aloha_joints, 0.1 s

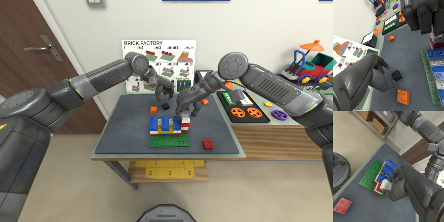R joints 98 41 -71 102 109 -75 -30, 472 -77 108, 0 0 -100, -1 100 0, 15, tips 15 26 124, 15 67 125, 6 45 63, -10 42 56, -22 42 51. L joints 102 22 -82 73 96 -62 -13, 620 6 75, 0 0 -100, -46 89 0, 24, tips 15 -20 124, 15 -74 125, 6 -44 74, -10 -41 66, -21 -39 59. Torso joints 158. Base. Head 0 34. Camera 185 -1 436, 70 0 -72, 0 -100 0
[1.783, 0.383, -1.433, 1.281, 1.669, -1.074, -0.222, 0.25, 0.015, -0.020, 0.124, 0.015, -0.074, 0.125, 0.006, -0.044, 0.074, -0.010, -0.041, 0.066, -0.021, -0.039, 0.059, 1.710, 0.714, -1.236, 1.782, 1.902, -1.302, -0.515, 0.16, 0.015, 0.026, 0.124, 0.015, 0.067, 0.125, 0.006, 0.045, 0.063, -0.010, 0.042, 0.056, -0.022, 0.042, 0.051, 0.158, 0.000, 0.000, 0.000, -0.002, 0.595]

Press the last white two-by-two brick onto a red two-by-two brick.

[1.783, 0.383, -1.433, 1.281, 1.669, -1.074, -0.222, 0.25, 0.015, -0.020, 0.124, 0.014, -0.074, 0.125, 0.006, -0.043, 0.074, -0.010, -0.041, 0.065, -0.022, -0.039, 0.059, 1.692, 0.719, -1.241, 1.790, 1.888, -1.289, -0.521, 0.00, 0.016, 0.041, 0.120, 0.017, 0.052, 0.121, 0.006, 0.044, 0.063, -0.010, 0.042, 0.056, -0.021, 0.041, 0.051, 0.158, 0.000, 0.000, 0.000, -0.003, 0.595]
